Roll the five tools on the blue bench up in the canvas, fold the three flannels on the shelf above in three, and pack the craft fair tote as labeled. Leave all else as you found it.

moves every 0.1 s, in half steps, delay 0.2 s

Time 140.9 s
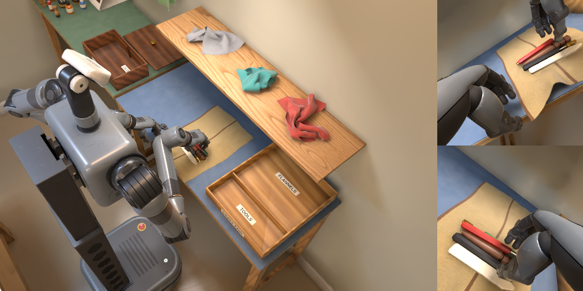C555 R490840482499600507579497562037t517519623i526573625m506574624r485575621e479809375 L443845497516599495423509437032t517478623i526428625m506428624r485428621e329779484

R502498456505500496500t500499500m500501500 L509498478507500492500
R500498460505500496500 L511500474510498490500
R499500463506500498500 L512502473512498489500
R501502464506500498500 L515502474513498488500
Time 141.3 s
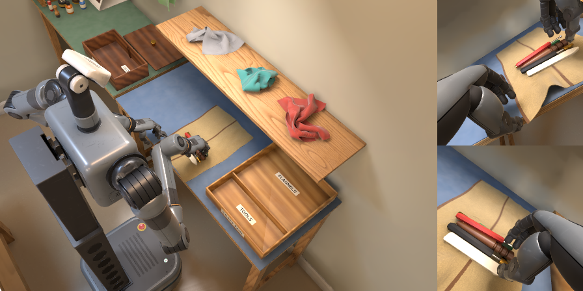C555 R491840474501599511578493562038t517519623i526574625m506574624r485575621e478809366 L444845494520598499423515437033t517478623i526428625m506428625r485428621e329780482

R502502463508498497500e503484450 L514502472515498486500
R502502463508498497500 L515502471513498488500e505516444
R502504463508496497500 L517502472512498489500e508514451
R502504466508496497500 L517504477510498487500e510512457
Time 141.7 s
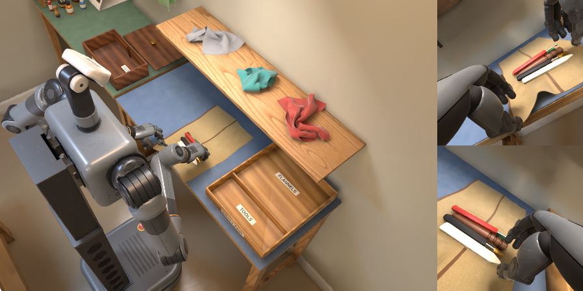C555 R491840466503599516578488562038t517519623i526574625m506574624r485575621e478806355 L447846489529595509426528438033t517478623i526428625m506428625r485428621e329785469

R500504467508498497500 L517504482509498488500e512512463
R500504467508498497500 L519506485508498491500
R500504467508498497500 L521506484508500491500
R501504469508498497500 L521508484508500491500
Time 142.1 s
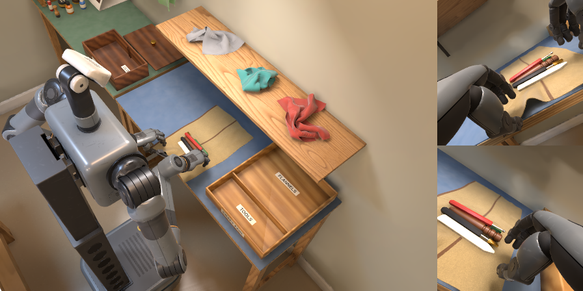C555 R491840459504598521576483562038t517519623i526574625m506574624r485575621e477802344 L451847485536592516430538440033t517478623i526428625m506428625r485428621e331787459

R503504468508496497500 L520508487507498492500
R501504469508496497500 L519506488507498492500
R499504473506498498500 L518504487507500492500
R501502482 L513504490
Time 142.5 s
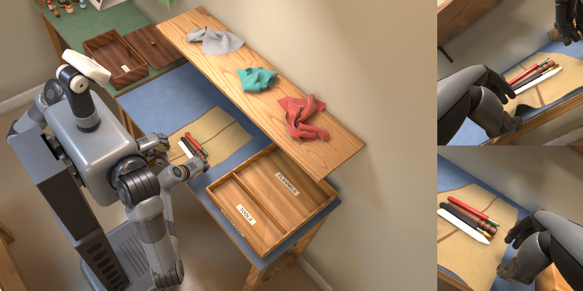C555 R491841452506596527574477563038t517519623i526574625m506574624r485575621e476797335 L456848482541588522433546441033t517478623i526428625m506428625r485428621e334791456

R501500492502500499500 L506502495500500497500
R500500497 L502502499502500499500
hold
hold
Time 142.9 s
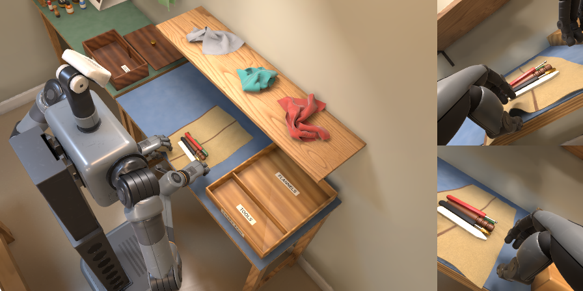C555 R492841449507595530574475563038t517519623i526574625m506574624r485575621e474793330 L458849480544586525435550443033t517478623i526428625m506428625r485428621e337793457

L502500503
L506500505
L512500509
L514500512
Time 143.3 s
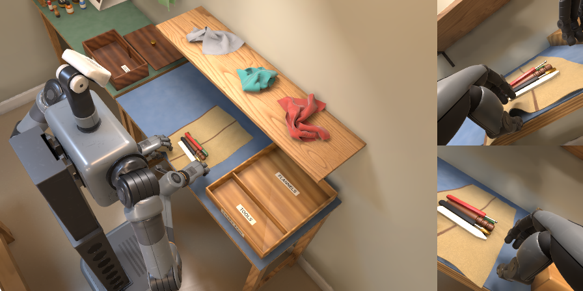C555 R492841449507595530574475563038t517519623i526574625m506574624r485575621e474793330 L459849480544586525435550443033t517478623i526428625m506428625r485428621e337793457

L515502514
L514502512
L513502510
L508500511
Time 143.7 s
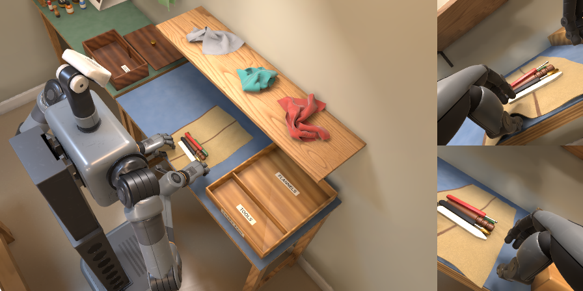C555 R492841449507595530574475563038t517519623i526574625m506574624r485575621e474793330 L462849483544586525435550443033t517478623i526428625m506428625r485428621e340796457

L502500513
L495500514
L490500513
L487498512
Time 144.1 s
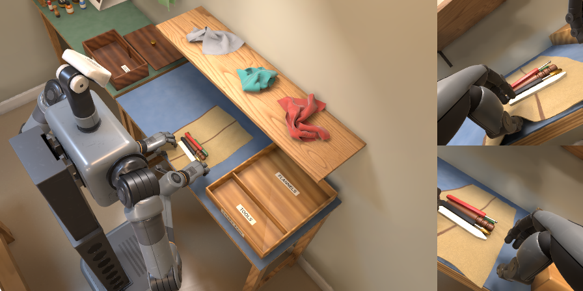C555 R492841449507595530574475563038t517519623i526574625m506574624r485575621e474793330 L463849486544586525435550443033t517478623i526428625m506428625r485428621e340796458

L485498514
L485498514
L486498515
L488498514
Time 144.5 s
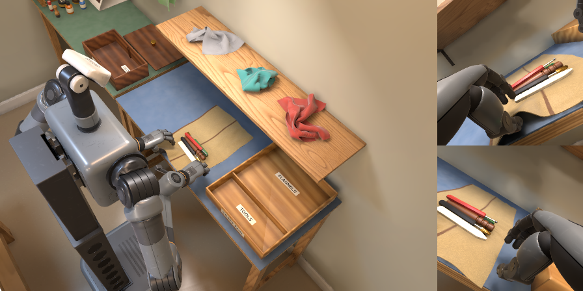C555 R492841449507595530574475563038t517519623i526574625m506574624r485575621e474793330 L460849488544586525435550443033t517478623i526428625m506428625r485428621e338795459

L487500512
L487500510
L492500506
L495500504
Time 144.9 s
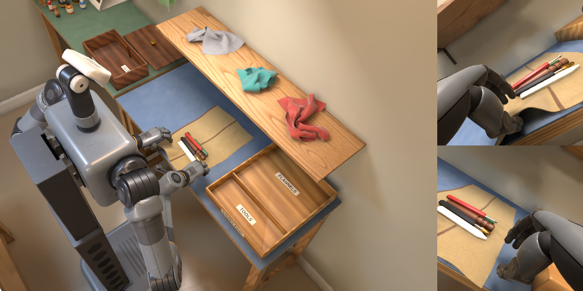C555 R492841449507595530574475563038t517519623i526574625m506574624r485575621e474793330 L457849491544586525435550443033t517478623i526428625m506428625r485428621e336793461

hold
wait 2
Lt500496500i500504500m500505500r500505500
L499502498
L496504498i500504500m500505500r500505500
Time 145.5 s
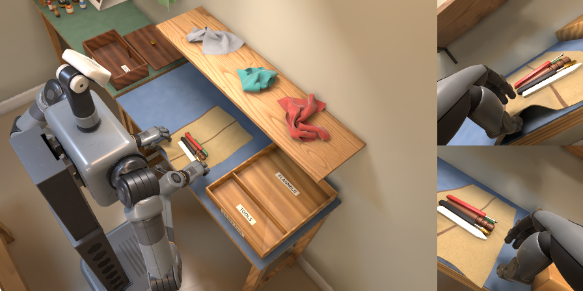C555 R492841449507595530574475563038t517519623i526574625m506574624r485575621e474793330 L456849492544586525435550443033t517478623i526428625m506428625r485428621e335792462

L495504496t500497500i500505500m500505500r500505500
Lt500497500m500505500r500505500
L499502498i500505500m500505500r500505500
Lt500497500i500505500m500505500r500505500
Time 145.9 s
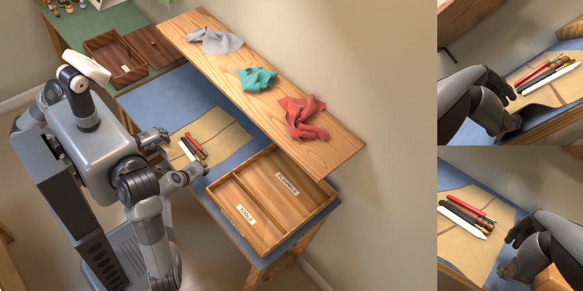C555 R492841449507595530574475563038t517519623i526574625m506574624r485575621e474793330 L456849491544586525435550443022t517474623i525434625m506435625r486435621e335792462

Lt500497500i500505500m500505500r500505500
Lt500497500i500505500m500505500r500505500
Lt500496500i500505500m500505500r500505500
Lt500496500i500505500m500505500r500505500
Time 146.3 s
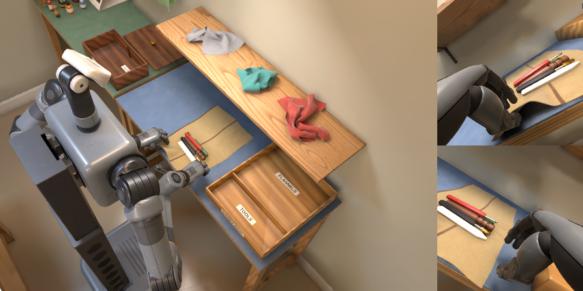C555 R492841449507595530574475563038t517519623i526574625m506574624r485575621e474793330 L456849491544586525435550443013t517470623i525440625m506441625r486441621e335792462

Lt499496500i500505500m500505500r500506500
Lt499496500i499505500m500505500r501506500
Lt500496500i499506500m500505500r501506500
Lt500496500i499506499m500505500
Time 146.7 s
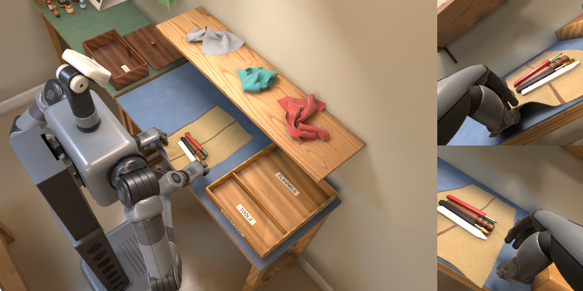C555 R492841449507595530574475563038t517519623i526574625m506574624r485575621e474793330 L456849491544586525435550443004t517467623i524445625m506446625r487446621e335792462

Lt500496500
Lt500495500
Lt500493500
R497500500 L500498500498500501500t501492498i500505498m500503498
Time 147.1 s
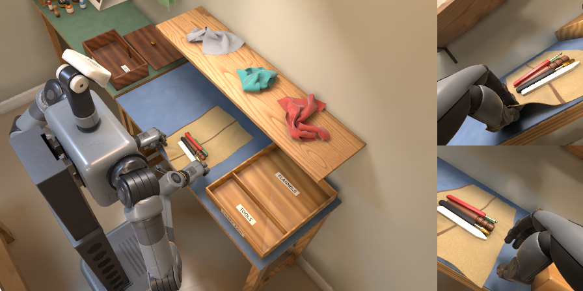C555 R492841449507595530574475563038t517519623i526574625m506574624r485575621e474793330 L456849491544586525435550443000t517464624i524449625m506451625r487452621e335792462

R493502500502502496500 L500496503497500502500t503480492i499513495m500507496
R484504502504504495500 L501492504496500505500t504469485i498520491m500511494
R477506503504506492500 L501488504495500506500t505466483i498522490m500511494e501500479
R472506503506506491500 L501486504493502508500e502500483
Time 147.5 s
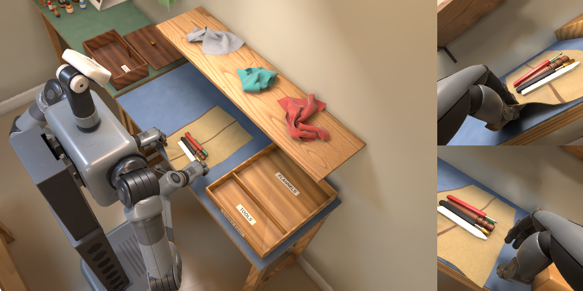C555 R491842449508595530574474562038t517519623i526574625m506574624r485575621e473794330 L456849491544587524435549442000t516462624i524449625m506451625r487452621e335791462

R471506505506506491500 L501488504494502509500
R471506505506506491500 L504486505494500509500
R472506503506506491500 L504486505493500508500
R474508505504506492500 L502486506493500508500
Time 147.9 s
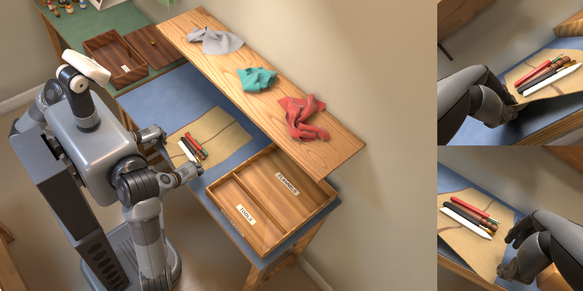C555 R486843450516593533575467558038t517519623i526574625m506574624r485575621e466796331 L456847492539590520431543441000t514461623i524451624m506452625r487452621e335792459

R472508506504506492500 L503486508493502510500
R476510508507506492500 L506486508491502512500
R482512509507504492500 L506488508491502512500
R488514511505502494500 L505488506491500512500
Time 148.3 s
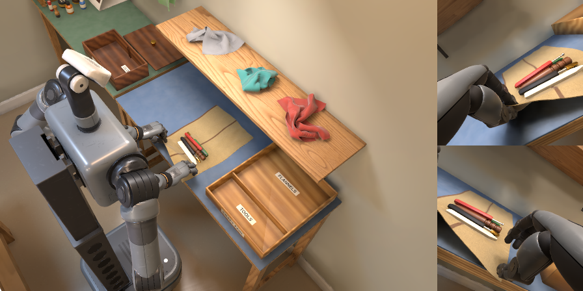C555 R480844451523591535575460553038t517519623i526574625m506574624r485575621e460798333 L456844493533593515429535439000t514460623i524452624m506451625r487452621e336792464

R491514512504500495500 L506488508491500512500
R491512512504500495500 L506488508493502510500
R493512510504500495500 L505490506493502510500
R494510509505500496500 L504492505493500508500
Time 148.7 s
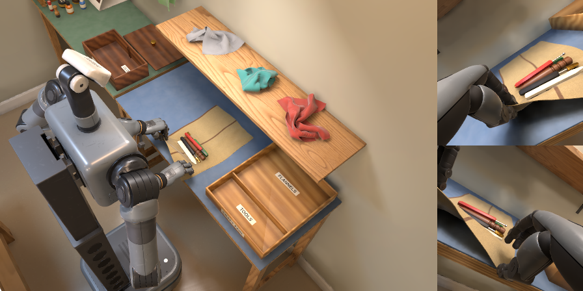C555 R477847453529588538574454550038t517519623i526574625m506574624r485575621e458800335 L458841495525596508426525438000t514460623i524451624m506451626r487452621e338793472

L502494503496500505500
R498502501
hold
hold
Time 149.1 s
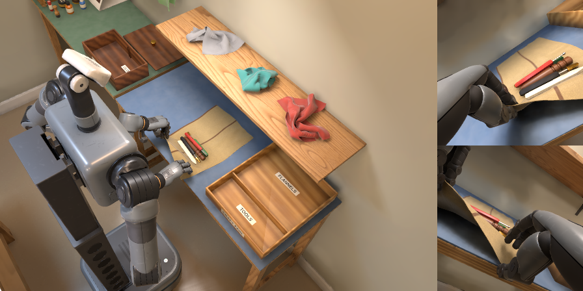C555 R476849455531586541572451548038t517519623i526574625m506574624r485575621e458802337 L458840495520598504424518438000t514460623i524451624m506451626r487452621e340794477

hold
R498498507
R494498512
R490500520
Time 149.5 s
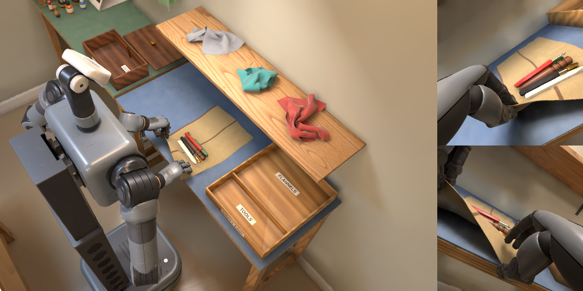C555 R476849455531586541572451548038t517519623i526574625m506574624r485575621e458802338 L458840495519598504424517438000t514460623i524451624m506451626r487452621e341794477

R487500525
R486498528
R486498528
R492498526
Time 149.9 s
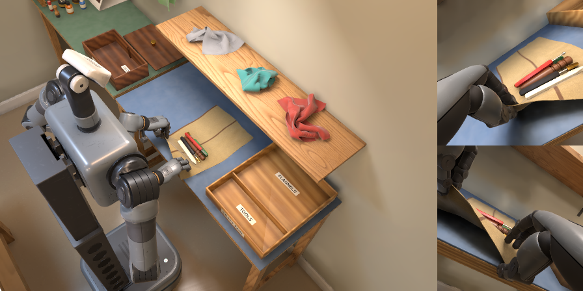C555 R474849460531586541572451548038t517519623i526574625m506574624r485575621e456804342 L458840495519598504424517438000t514460623i524451624m506451626r487452621e341794477

R500498523
R509500518
R515500516e510508517
R518500517
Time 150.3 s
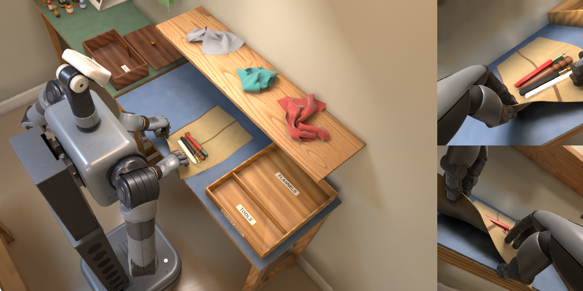C555 R473848465531586541572451548038t517519623i526574625m506574624r485575621e455807347 L458840495519598504424517438000t514460623i524451624m506451626r487452621e341794477

R518500514
R516500508
R516500501
R515500494499500498500
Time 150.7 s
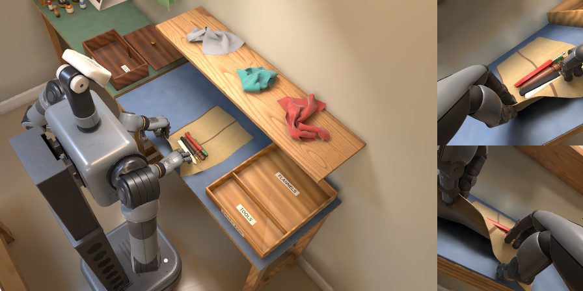C555 R476848468531586541572451548038t517519623i526574625m506574624r485575621e457808349 L458840495519598504424517438000t514460623i524451624m506451626r487452621e341795477

R515500486
R514498482
R514498482499500498500
R512498483
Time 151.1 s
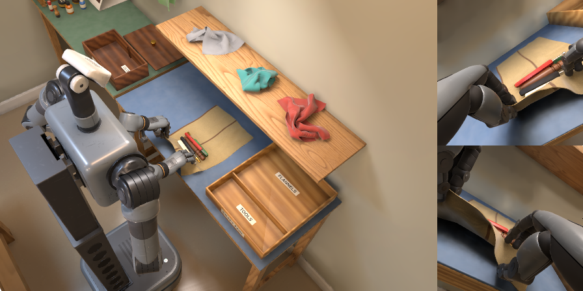C555 R480848466532586540572451549038t517519623i526574625m506574624r485575621e459807347 L458840495519598504424517438000t514460623i524451624m506451626r487452621e341795477

R511498484
R511498484497502500500
R512498483
R511500484498500497500
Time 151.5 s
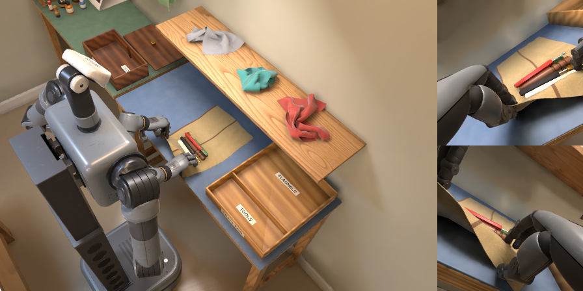C555 R482848463532586539572451549038t517519623i526574625m506574624r485575621e459805344 L458840495519598504424517438000t514460623i524451624m506451626r487452621e341795477

R508498487
R507498492
hold
R502500499
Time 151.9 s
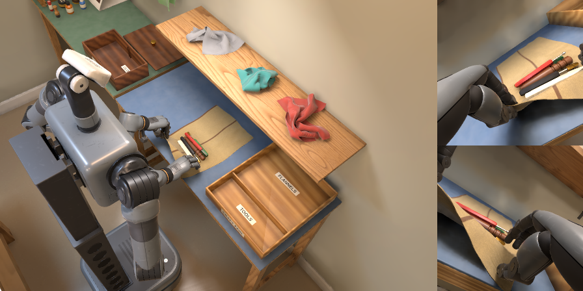C555 R484848460534586538571450549038t517519623i526574625m506574624r485575621e460804341 L458840495519598504424517438000t514460623i524451624m506451626r487452621e341795477

hold
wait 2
R493498498502500499500
R486498495505500496500
R478496491506500495500
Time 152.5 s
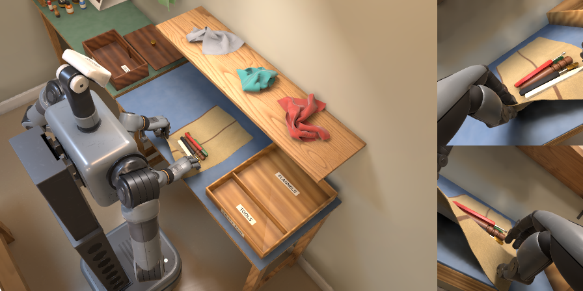C555 R485848459534586538571450549038t517519623i526574625m506574624r485575621e460804341 L458840495519598504424517438000t514460623i524451624m506451626r487452621e341795477

R473496488508502494500
R469494489510502493500
R470496490510502493500
R475498497508500494500
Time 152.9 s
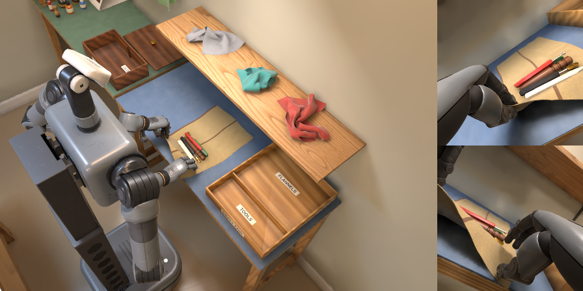C555 R481847458537583541570446547038t517519623i526574625m506574624r485575621e459803340 L458840495519598504424517438000t514460623i524451624m506451626r487452621e341795477

R476500505508500494500
R476500515506502495500
R477502525504502495500
R479504529504500495500
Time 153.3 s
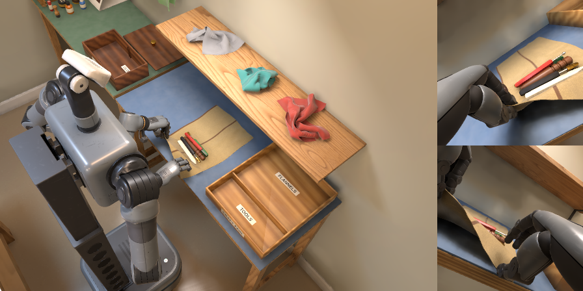C555 R475846458542578547567439542038t517519623i526574625m506574624r485575621e457804341 L458840495519598504424517438000t514460623i524451624m506451626r487452621e341795477

R480504530
R481504532503500498500
R486504531
R495504526502500496500
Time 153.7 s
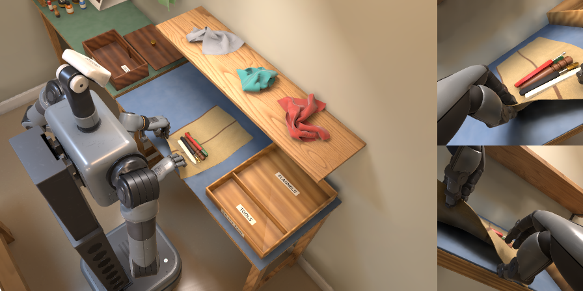C555 R471847463544576548565436540038t517519623i526574625m506574624r485575621e456806346 L458840496519598504424517438000t514460623i524451624m506451626r487452621e341795477

R505502524
R514502522
R519502518
R522500519
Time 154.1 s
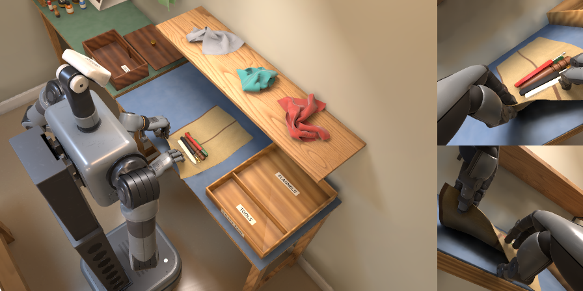C555 R470847469546574549564434539038t517519623i526574625m506574624r485575621e455809352 L458840495519598504424517438000t514460623i524451624m506451626r487452621e341795477

R523498517
R520500517
R517500512
R510500507
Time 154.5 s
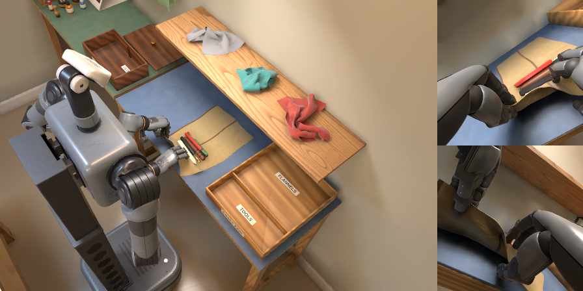C555 R474847473546574549564434539038t517519623i526574625m506574624r485575621e456810355 L458840495519598504424517438000t514460623i524451624m506451626r487452621e341795477

R505500504
R501500502
hold
hold
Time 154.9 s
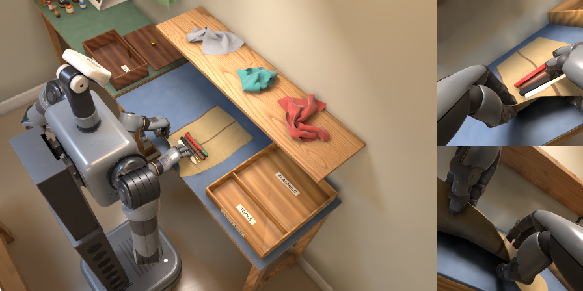C555 R477848475546574549564434539038t517519623i526574625m506574624r485575621e457810356 L458840495519598504424517438000t514460623i524451624m506451626r487452621e341795477

R502496499
R504494495
R506492491
R506490488
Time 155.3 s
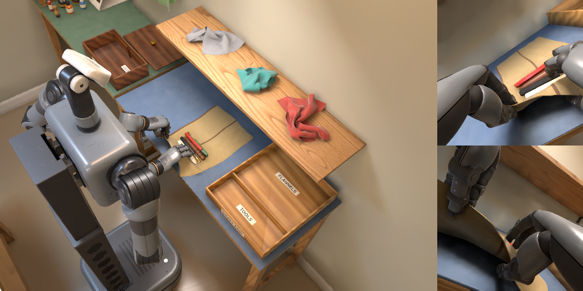C555 R477847475546574549564434539038t517519623i526574625m506574624r485575621e457810356 L458840495519598504424517438000t514460623i524451624m506451626r487452621e341795477

R508488487
R509490486498500501500
R511492484497500502500
R512496483497500502500
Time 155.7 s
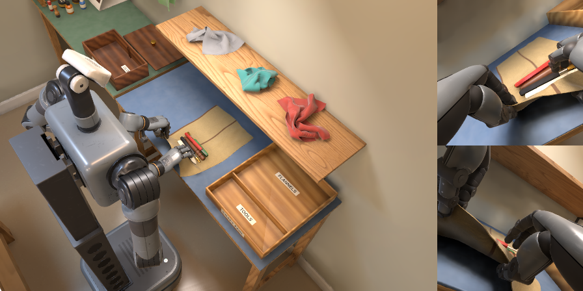C555 R478845473546574549564434539038t517519623i526574625m506574624r485575621e458809354 L458840495519598504424517438000t514460623i524451624m506451626r487452621e341795477

R514496485497500502500
R515496484497500502500
R515496484497500502500
R515496484497500502500
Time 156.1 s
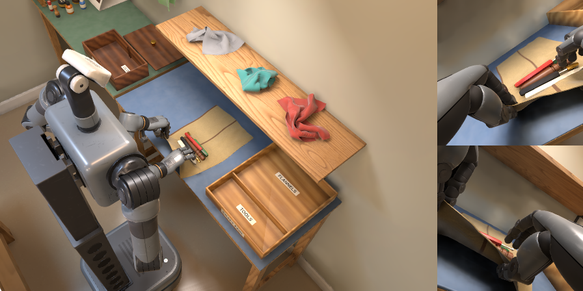C555 R481844469544576547565436541038t517519623i526574625m506574624r485575621e458808350 L458840495519598504424517438000t514460623i524451624m506451626r487452621e341795477

R515496484496500501500
R514494485496500501500
R514496485495500504500e511492484
R514496485
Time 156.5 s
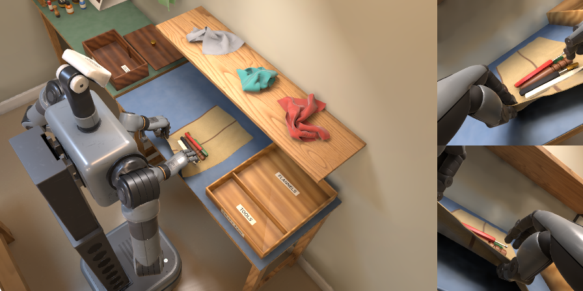C555 R485843465543578545566439543038t517519623i526574625m506574624r485575621e459806345 L458840495519598504424517438000t514460623i524451624m506451626r487452621e341795477

R512496486497500502500
R510498490
R505498494497500500500
R502498496
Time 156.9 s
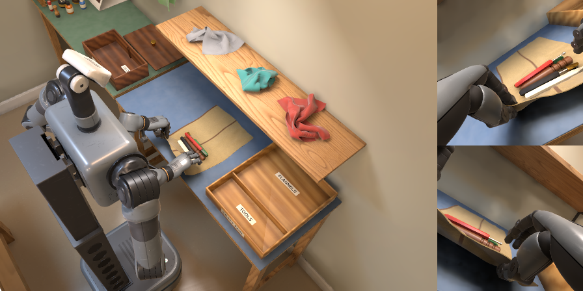C555 R487842462541580543568441545038t517519623i526574625m506574624r485575621e461805343 L458840495519598504424517438000t514460623i524451624m506451626r487452621e341794477

hold
R502500499
hold
hold
hold
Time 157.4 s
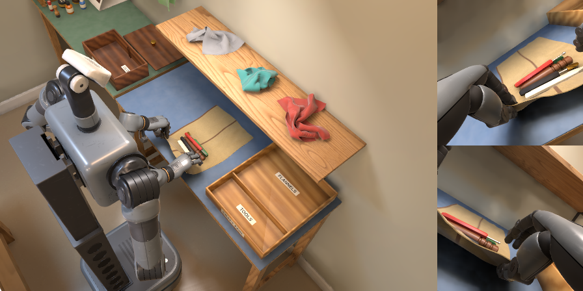C555 R488842462541580543567441545038t517519623i526574625m506574624r485575621e461804342 L458840495519598504424517438000t514460623i524451624m506451626r487452621e341794477

R497500500500498503500t500504500i500496500m500496500r500496500
R496500498498498504500t500505500i500495500m500495500r500495500
R498500497496500505500i500495500m500495500r500495500
R495498496495500506500t500504500i500495500m500495500r500495500
